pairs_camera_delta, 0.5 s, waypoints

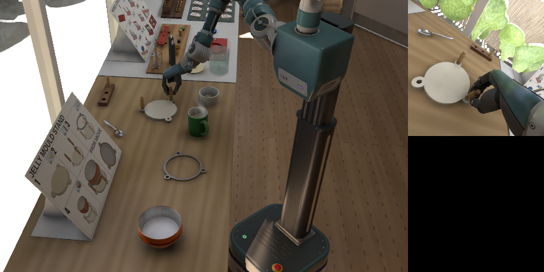R -138 -188 2000, -7 80 59, -98 -17 12, 6, tips 15 36 124, 24 60 126, 6 53 125, -10 43 55, -22 42 51. Base. Camera 1168, 2 -78 -63

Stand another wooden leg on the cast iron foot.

position x=+0 y=+1 z=+1 grip=+2 thumb thumb_x=+0 thumb_y=-1 thumb_z=+0 index index_x=+0 index_y=+1 index_z=+0 middle middle_x=+0 middle_y=+2 middle_z=+0 ring ring_x=+0 ring_y=-1 ring_z=+0 little little_x=+0 little_y=+0 little_z=+0
